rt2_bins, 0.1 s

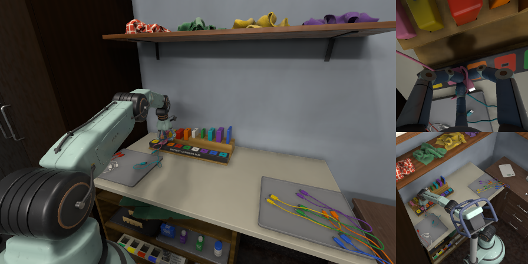R 701 197 65, 12 2 -99, -71 -69 -10, 9, tips 0 -6 132, 16 9 133, -13 5 132. Base. Camera -144 -360 551, 85 35 -40, 38 -93 0

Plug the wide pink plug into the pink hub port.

0 128 128 127 128 128 128 255 128 128 128 128 128 128 128 128 128 128 128 128
